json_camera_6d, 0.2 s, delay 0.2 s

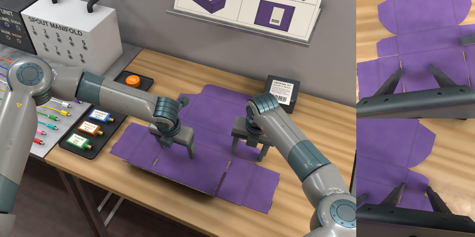R 228 116 1115, 1 56 83, 95 25 -18, 77. L -1 104 1132, 14 46 88, 91 30 -30, 95. Base. Camera 1785, -2 -67 -74
{"right": {"position": [0.228, 0.116, 1.115], "rotation": [0.310, -0.791, 0.527, 0.951, 0.251, -0.183], "gripper": 0.077}, "left": {"position": [-0.001, 0.104, 1.132], "rotation": [0.402, -0.834, 0.377, 0.905, 0.302, -0.299], "gripper": 0.095}, "base": [0.000, 0.000, 0.000]}

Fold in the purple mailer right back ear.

{"right": {"position": [0.224, 0.103, 1.111], "rotation": [0.428, -0.827, 0.365, 0.903, 0.374, -0.211], "gripper": 0.076}, "left": {"position": [-0.001, 0.115, 1.143], "rotation": [0.412, -0.825, 0.386, 0.901, 0.308, -0.304], "gripper": 0.096}, "base": [0.000, 0.000, 0.001]}
